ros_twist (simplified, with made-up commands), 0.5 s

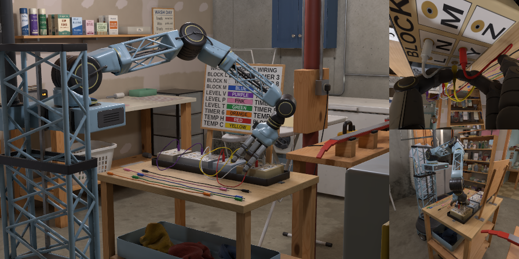R 698 -342 86, -8 56 -83, -99 -13 1, 3, tips 0 -13 159, 30 95 177, 0 13 163, -30 96 176. Base. Camera -1437 -1426 607, 83 53 -16, 53 -85 -1

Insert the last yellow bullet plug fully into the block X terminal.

twist: {linear: {x: 0.002, y: 0.000, z: -0.012}, angular: {x: 0.00, y: 0.00, z: 0.00}}
gripper: {position: 0.000}
thumb: {thumb_x: 0.000, thumb_y: 0.000, thumb_z: 0.000}
index: {index_x: 0.000, index_y: 0.000, index_z: 0.000}
middle: {middle_x: 0.000, middle_y: 0.000, middle_z: 0.000}
ring: {ring_x: 0.000, ring_y: 0.000, ring_z: 0.000}
cmd_vel: {linear: {x: 0.000, y: 0.000}, angular: {z: 0.000}}
